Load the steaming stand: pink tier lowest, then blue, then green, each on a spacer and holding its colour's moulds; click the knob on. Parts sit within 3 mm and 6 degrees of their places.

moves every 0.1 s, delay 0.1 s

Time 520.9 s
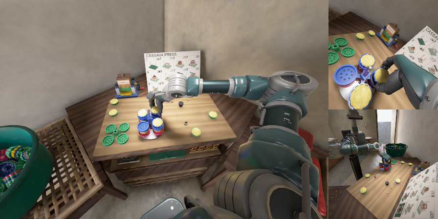C546 R489604353488599491445501584047t515515624i524577625m507577625r490543556l478541551e589547318 E472546

Rt500499500i500501500m500501500
Rt500499500i500502500
Rt500499500i500502500m500502500
Rt500498500i500502500m500503500
Rt500495500i500505500m500506500r500499501l500499501
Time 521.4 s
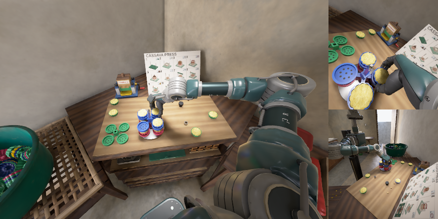C545 R489607353488599491445501584051t515512624i524579625m507579625r490543556l478541551e589548318 E472546

Ri500505500r500499502l501498503
Rt500498500r500498506l501498505
Rr500499504
R499496499t501499500i500502500m500502500r500497504
R500488499r500498503l500500502
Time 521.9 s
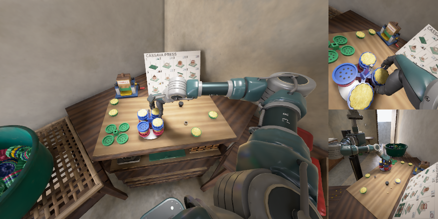C545 R489606353488599491445501584061t514509624i524584625m507584625r490541561l479539555e589548318 E472546

R502481505r500499503
R506478516502500499500r500500502l500500502
R510481531503500497500r500500502l500500502
R514488543503500495500r500500502
R516497551504500494500r500501501l500500502
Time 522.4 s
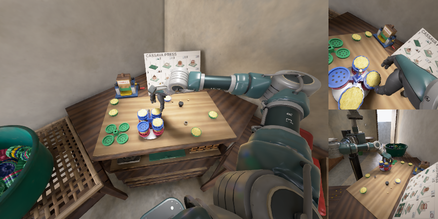C545 R491599360490599493445500584063t515508624i524586625m507586625r490539564l478539558e590546318 E472546

R516505554504500493500r500501501e488496509
R516512553505500493500
R515516552505500493500
R515522549505500494500
R513526546505500494500
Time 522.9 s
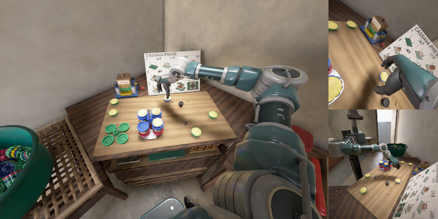C546 R500602387501600499445501584063t515507624i524586625m507586625r490540566l478539560e583545322 E472546

R511528537504501495500
R507527523503500496500
R504521511502500498500
R501514503
R500507499
